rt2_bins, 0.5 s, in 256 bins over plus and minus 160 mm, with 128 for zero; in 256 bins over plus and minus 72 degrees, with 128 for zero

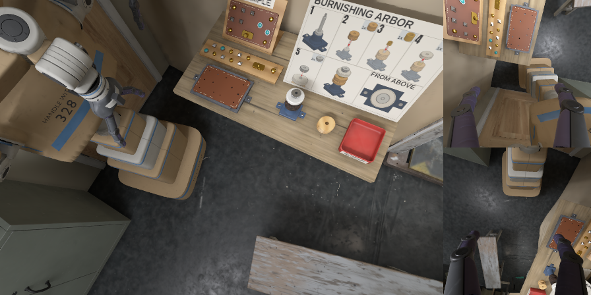R 343 -47 293, 0 0 -100, 0 100 0, 126, tips 0 -74 146, 0 74 147. L 308 271 358, 0 0 -100, 0 -100 0, 126, tips 0 75 146, 0 -74 147. Base. Camera 724 -205 848, -20 23 -95, 95 27 -14

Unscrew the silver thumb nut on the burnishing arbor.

0 128 128 128 128 128 128 0 128 128 128 128 128 128 128 128 128 128 128 128 0 128 128 128 128 128 128 186 70 153
